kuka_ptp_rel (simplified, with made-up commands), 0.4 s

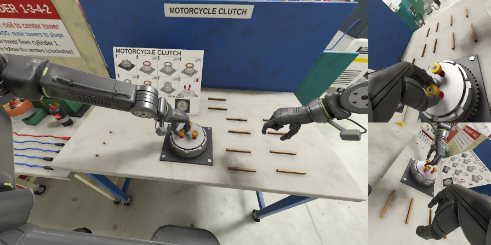R joints 110 79 -107 118 116 -59 -37, 426 -252 151, 0 0 -100, 34 94 1, 27, tips 13 12 105, 12 66 105, 5 37 62, -8 34 55, -18 33 50. L joints 115 40 -124 123 73 -33 38, 449 54 98, 0 1 -100, -59 80 1, 15, tips 14 -28 104, 20 -56 106, 4 -55 105, -8 -34 53, -18 -33 48. Torso joints 691. Base. Camera 133 6 509, 66 7 -75, 10 -99 0

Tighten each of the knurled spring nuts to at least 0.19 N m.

R: PTP_REL {A1 -0.01, A2 0.06, A3 0.00, A4 0.00, A5 0.03, A6 -0.01, A7 -0.07}
R: GRIP(26.8)
L: PTP_REL {A1 -9.42, A2 1.92, A3 10.38, A4 -9.23, A5 31.64, A6 -7.62, A7 -52.82}
L: GRIP(0.3)
L: SET_thumb({thumb_x -1.0, thumb_y -1.0, thumb_z -0.2})
L: SET_index({index_x 0.0, index_y 1.1, index_z -0.5})
L: SET_middle({middle_x 0.1, middle_y 0.3, middle_z 0.7})
L: SET_ring({ring_x 0.0, ring_y 0.0, ring_z -1.4})
L: SET_little({little_x 0.6, little_y 0.3, little_z -2.4})
